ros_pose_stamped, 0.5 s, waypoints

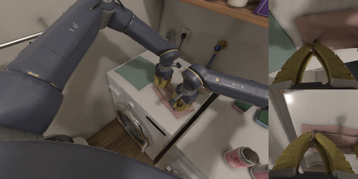R 493 -76 42, 0 0 -100, 64 76 0, 5. L 602 53 42, 0 0 -100, -64 -77 0, 2. Head 21 52. Camera 90 27 628, 57 22 -79, 36 -93 0
right_pose: {position: {x: 0.4933, y: -0.0757, z: 0.0421}, orientation: {x: -0.343, y: -0.939, z: 0.001, w: 0.001}}
right_gripper: {position: 0.0053}
left_pose: {position: {x: 0.6025, y: 0.0525, z: 0.0424}, orientation: {x: 0.940, y: -0.341, z: -0.001, w: 0.001}}
left_gripper: {position: 0.0022}
head: {pan: 0.368, tilt: 0.907}

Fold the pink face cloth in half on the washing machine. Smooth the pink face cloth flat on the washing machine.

right_pose: {position: {x: 0.4917, y: -0.0751, z: 0.0404}, orientation: {x: -0.343, y: -0.939, z: 0.000, w: 0.002}}
right_gripper: {position: 0.0454}
left_pose: {position: {x: 0.6009, y: 0.0540, z: 0.0412}, orientation: {x: 0.940, y: -0.341, z: -0.002, w: 0.001}}
left_gripper: {position: 0.0422}
